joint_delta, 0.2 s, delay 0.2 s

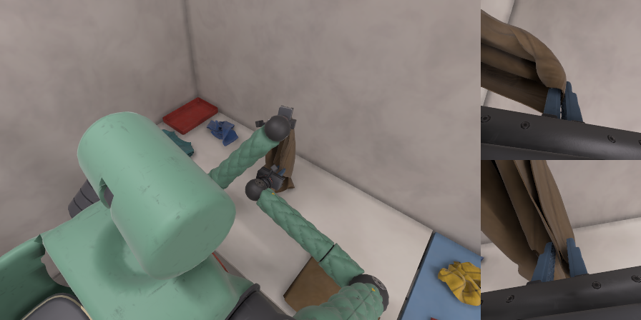R joints 46 16 -81 108 -24 -85 80, 728 152 227, 95 6 -29, 6 -100 0, 19. L joints 32 15 -24 125 163 98 -54, 793 193 465, 85 30 -42, 40 14 91, 4. Torso joints 862. Base. Camera 19 -218 1124, 52 45 -73, 65 -76 0

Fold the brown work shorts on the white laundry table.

R500500500500501499499496 L500500500500500500500498 B500500500
